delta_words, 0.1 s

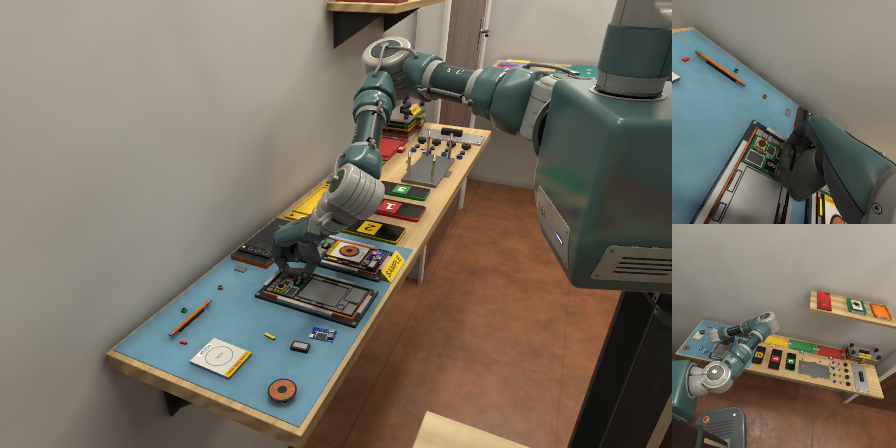R -77 510 734, -5 100 1, -88 -5 48, 0, tips 18 41 104, 20 51 105, 6 45 63, -10 42 56, -22 42 51. Base. Camera 1325, 0 48 88, 100 0 0

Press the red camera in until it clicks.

R right 2 down 11 tipright 1 open 1t504524483i505478484m500500501r500500500l500500501 B500500500
